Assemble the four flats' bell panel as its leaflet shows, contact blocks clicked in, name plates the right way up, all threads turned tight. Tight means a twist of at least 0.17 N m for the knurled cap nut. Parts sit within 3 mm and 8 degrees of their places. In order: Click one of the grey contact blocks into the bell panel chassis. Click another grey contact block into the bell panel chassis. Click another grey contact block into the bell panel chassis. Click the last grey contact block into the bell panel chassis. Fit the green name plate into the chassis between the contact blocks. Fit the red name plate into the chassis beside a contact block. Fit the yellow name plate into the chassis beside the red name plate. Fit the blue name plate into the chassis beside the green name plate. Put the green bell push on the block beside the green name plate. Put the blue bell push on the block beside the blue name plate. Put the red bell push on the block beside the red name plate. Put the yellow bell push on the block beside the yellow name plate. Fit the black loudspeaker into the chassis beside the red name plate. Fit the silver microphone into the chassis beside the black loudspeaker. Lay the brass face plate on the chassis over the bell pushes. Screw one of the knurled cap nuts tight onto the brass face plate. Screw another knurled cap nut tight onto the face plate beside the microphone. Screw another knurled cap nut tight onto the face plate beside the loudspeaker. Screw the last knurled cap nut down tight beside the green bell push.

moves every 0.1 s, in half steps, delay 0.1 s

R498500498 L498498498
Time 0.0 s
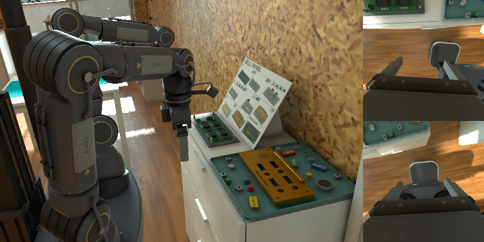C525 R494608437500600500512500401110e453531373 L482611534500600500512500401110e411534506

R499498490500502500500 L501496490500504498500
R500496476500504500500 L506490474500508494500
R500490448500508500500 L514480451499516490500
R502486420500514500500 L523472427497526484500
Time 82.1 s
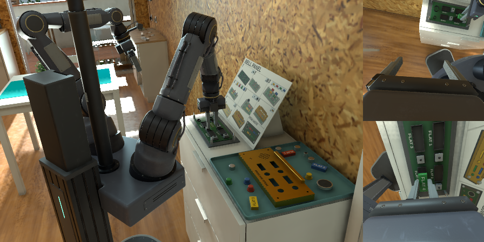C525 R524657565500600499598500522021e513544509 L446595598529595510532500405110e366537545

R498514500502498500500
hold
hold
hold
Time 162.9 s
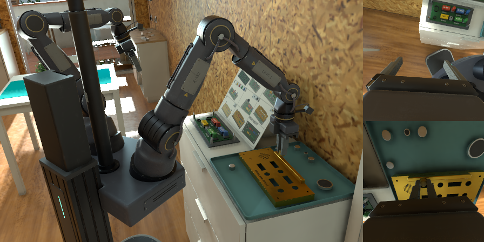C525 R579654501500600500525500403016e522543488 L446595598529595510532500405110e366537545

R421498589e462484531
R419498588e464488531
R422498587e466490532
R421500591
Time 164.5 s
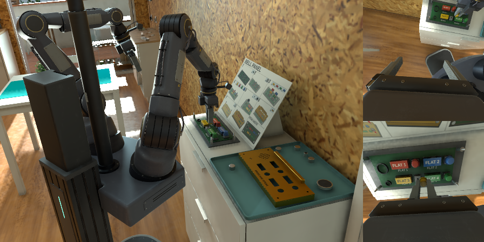C525 R522655575500600500524500403016e493545523 L446595598529595510532500405110e366537545

hold
hold
R500498498
hold
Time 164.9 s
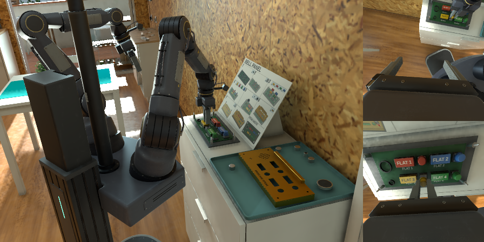C525 R520658578500600500524500403016e493546526 L446595598529595510532500405110e366537545

hold
hold
R500500496
R502500496
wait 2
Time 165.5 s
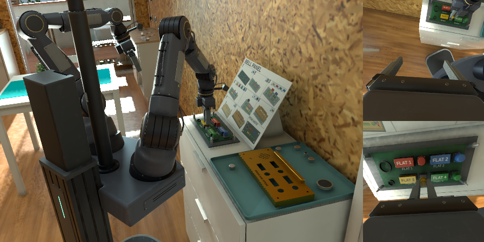C525 R520658577500600500524500403016e493547526 L446595598529595510532500405110e366537545

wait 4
R500508498
R500516498
R500516498
R500510498
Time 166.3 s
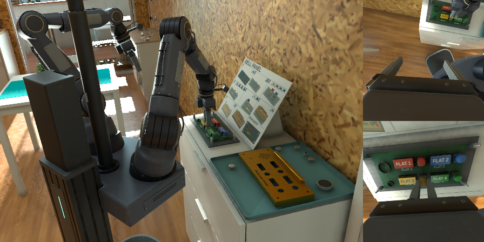C525 R520660577500600500524500403016e493547527 L446595598529595510532500405110e366537545

R500508498
R500510498
hold
R498502498
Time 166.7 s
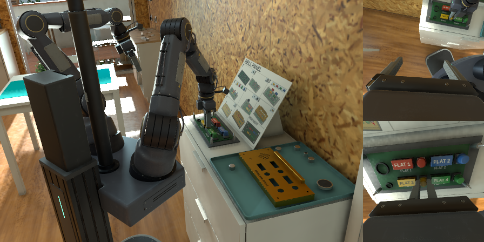C525 R520662578500600500524500403016e494548528 L446595598529595510532500405110e366537545

hold
hold
R500500498500500500510
R500498498500500500509
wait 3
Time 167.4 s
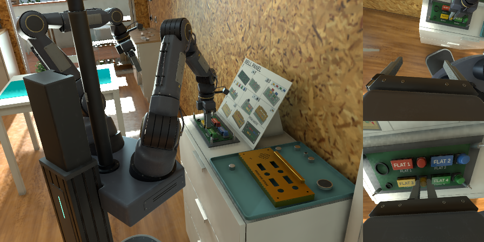C525 R520662578500600500524500403023e494548528 L446595598529595509532500405110e366537545

hold
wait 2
R500482496
R507468488500500500535
R527464460
